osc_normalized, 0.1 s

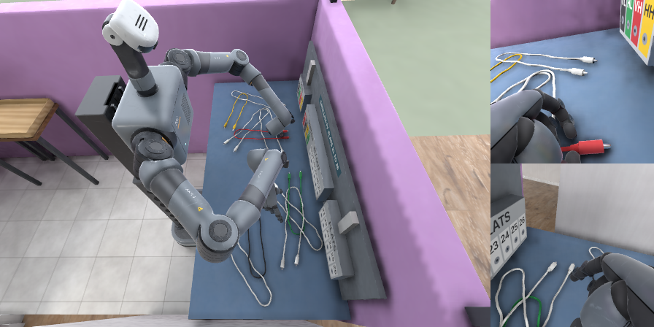R 472 -241 142, 41 0 -91, -17 -98 -8, 71, tips 17 -13 122, 29 105 124, 6 44 75, -13 40 66. L 536 256 -1, 40 8 -91, 35 -93 7, 6, tips 17 -30 108, 25 -62 109, 6 -44 75, -13 -40 67. Base. Camera 368 -569 984, -3 53 -85, 100 -1 -4

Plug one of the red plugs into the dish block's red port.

[0.000, 0.000, 0.000, 0.000, 0.000, 0.000, -0.48, 0.000, 0.000, 0.000, 0.000, 0.000, 0.000, 0.000, 0.000, 0.000, 0.000, 0.000, 0.000, 0.000, 0.000, 0.000, 0.000, 0.000, 0.000, 0.87, 0.000, 0.000, 0.000, 0.000, 0.000, 0.000, 0.000, 0.000, 0.000, 0.000, 0.000, 0.000, 0.000, 0.000, 0.000]
